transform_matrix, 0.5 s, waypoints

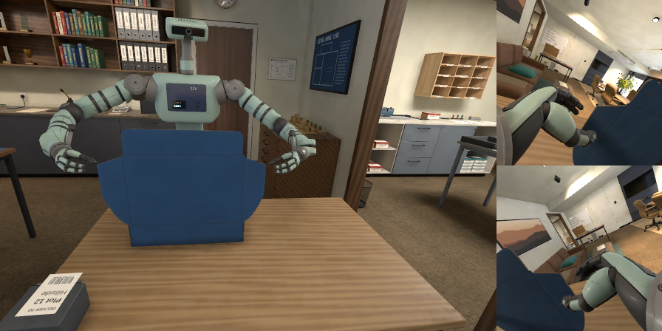R 556 -258 289, 18 95 -25, 98 -18 4, 42, tips 13 12 104, 18 66 106, 3 67 105. L 561 338 286, 17 -95 -26, -99 -16 -4, 42, tips 13 -12 104, 18 -66 105, 3 -66 105. Base. Camera 1305 132 566, -93 14 -35, 13 99 5
right matrix: 0.010 0.984 0.180 0.556 0.249 -0.177 0.952 -0.258 0.968 0.035 -0.247 0.289; gripper: 0.042; thumb: 0.013 0.012 0.104; index: 0.018 0.066 0.106; middle: 0.003 0.067 0.105
left matrix: 0.003 -0.986 0.170 0.561 -0.258 -0.165 -0.952 0.338 0.966 -0.041 -0.255 0.286; gripper: 0.042; thumb: 0.013 -0.012 0.104; index: 0.018 -0.066 0.105; middle: 0.003 -0.066 0.105
base: 0.000 0.000 0.000

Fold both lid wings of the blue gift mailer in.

right matrix: 0.010 0.983 0.184 0.592 0.255 -0.180 0.950 -0.250 0.967 0.037 -0.252 0.280; middle: 0.004 0.066 0.105
left matrix: 0.008 -0.984 0.176 0.590 -0.258 -0.172 -0.951 0.329 0.966 -0.038 -0.256 0.279; middle: 0.003 -0.067 0.105
